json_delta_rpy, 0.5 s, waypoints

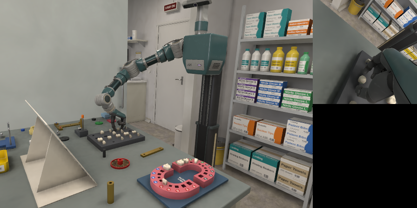R 439 -277 41, 0 1 -100, -100 -2 0, 16, tips 15 25 124, 15 69 125, 6 43 74, -10 40 66, -21 39 60. Base. Camera 1006 786 459, -62 -76 -21, -78 62 4

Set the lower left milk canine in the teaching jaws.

{"arm": {"position": {"x": -0.7, "y": 1.3, "z": -1.7}, "rotation": {"roll": 0.0, "pitch": 0.1, "yaw": 0.0}, "grip": 0.06, "thumb": {"thumb_x": -0.1, "thumb_y": 7.5, "thumb_z": 0.2}, "index": {"index_x": 0.1, "index_y": -7.0, "index_z": 0.1}, "middle": {"middle_x": -0.1, "middle_y": 0.1, "middle_z": 0.4}, "ring": {"ring_x": -0.1, "ring_y": 0.1, "ring_z": -0.7}, "little": {"little_x": -0.5, "little_y": 0.1, "little_z": -0.6}}, "base": {"forward": 0.1, "left": 0.1, "turn_left": 0.0}}
